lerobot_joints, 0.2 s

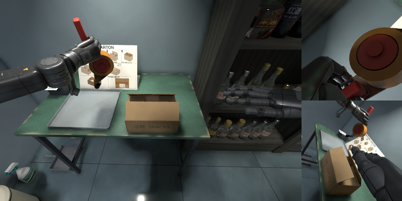R joints 56 98 -43 124 137 -50 -47, 349 -273 1063, 16 30 -94, 44 83 34, 28, tips 56 104 74, 27 141 101, 4 153 102, -18 144 97, -40 123 85. L joints 104 63 -101 109 0 -36 5, 640 300 1144, 89 46 0, -46 89 0, 16, tips 16 -31 124, 19 -62 124, 4 -61 125, -12 -60 121, -26 -59 109. Torso joints 270. Base. Head 3 41. Camera 105 5 1364, 72 4 -69, 6 -100 0
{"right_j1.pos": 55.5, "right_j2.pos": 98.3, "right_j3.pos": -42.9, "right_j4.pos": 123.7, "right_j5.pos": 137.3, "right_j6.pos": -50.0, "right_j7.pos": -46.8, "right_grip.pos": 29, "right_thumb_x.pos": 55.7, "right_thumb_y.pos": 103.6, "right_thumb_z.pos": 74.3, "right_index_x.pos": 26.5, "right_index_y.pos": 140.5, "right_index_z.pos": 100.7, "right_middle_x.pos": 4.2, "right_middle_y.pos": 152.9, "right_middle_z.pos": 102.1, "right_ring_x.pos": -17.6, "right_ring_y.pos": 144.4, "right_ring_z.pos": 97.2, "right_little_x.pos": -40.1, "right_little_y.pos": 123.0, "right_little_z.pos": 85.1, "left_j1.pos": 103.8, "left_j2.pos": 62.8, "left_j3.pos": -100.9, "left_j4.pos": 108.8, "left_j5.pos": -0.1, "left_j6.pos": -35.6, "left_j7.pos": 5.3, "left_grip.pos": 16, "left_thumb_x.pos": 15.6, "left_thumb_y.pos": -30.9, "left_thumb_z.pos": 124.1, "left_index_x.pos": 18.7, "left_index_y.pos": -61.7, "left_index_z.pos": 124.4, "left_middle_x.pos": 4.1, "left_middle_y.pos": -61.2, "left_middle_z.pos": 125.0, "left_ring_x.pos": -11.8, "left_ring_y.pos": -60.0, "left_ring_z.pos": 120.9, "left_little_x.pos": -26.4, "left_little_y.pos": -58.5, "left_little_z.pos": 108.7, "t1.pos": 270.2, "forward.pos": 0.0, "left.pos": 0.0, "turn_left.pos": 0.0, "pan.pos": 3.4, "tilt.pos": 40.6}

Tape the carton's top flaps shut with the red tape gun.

{"right_j1.pos": 55.5, "right_j2.pos": 98.3, "right_j3.pos": -42.9, "right_j4.pos": 123.7, "right_j5.pos": 137.4, "right_j6.pos": -49.9, "right_j7.pos": -46.9, "right_grip.pos": 29, "right_thumb_x.pos": 55.8, "right_thumb_y.pos": 103.6, "right_thumb_z.pos": 74.2, "right_index_x.pos": 27.0, "right_index_y.pos": 143.5, "right_index_z.pos": 96.9, "right_middle_x.pos": 4.2, "right_middle_y.pos": 153.1, "right_middle_z.pos": 102.0, "right_ring_x.pos": -17.6, "right_ring_y.pos": 144.5, "right_ring_z.pos": 97.1, "right_little_x.pos": -40.2, "right_little_y.pos": 122.9, "right_little_z.pos": 85.1, "left_j1.pos": 103.7, "left_j2.pos": 62.9, "left_j3.pos": -100.8, "left_j4.pos": 108.8, "left_j5.pos": -0.2, "left_j6.pos": -35.7, "left_j7.pos": 5.4, "left_grip.pos": 1, "left_thumb_x.pos": 15.8, "left_thumb_y.pos": -70.9, "left_thumb_z.pos": 104.1, "left_index_x.pos": 20.0, "left_index_y.pos": -41.5, "left_index_z.pos": 116.3, "left_middle_x.pos": 4.6, "left_middle_y.pos": -50.0, "left_middle_z.pos": 120.6, "left_ring_x.pos": -11.4, "left_ring_y.pos": -54.9, "left_ring_z.pos": 118.9, "left_little_x.pos": -26.9, "left_little_y.pos": -57.6, "left_little_z.pos": 108.3, "t1.pos": 270.4, "forward.pos": 0.0, "left.pos": 0.0, "turn_left.pos": 0.0, "pan.pos": 3.4, "tilt.pos": 40.6}
